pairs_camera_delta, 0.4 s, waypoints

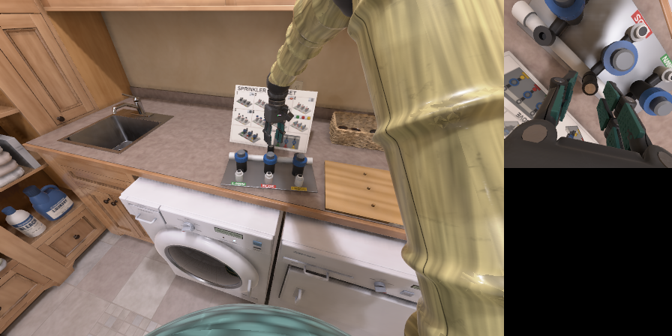R 93 -129 802, -1 77 64, -93 24 -29, 43. Base. Camera 559, 0 -76 -65

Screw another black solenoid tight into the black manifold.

position x=+104 y=-4 z=-37 rotation rx=+0.2 ry=-19.0 rz=-16.0 grip=-1 | base forward=+0 left=+0 turn_left=+0.0
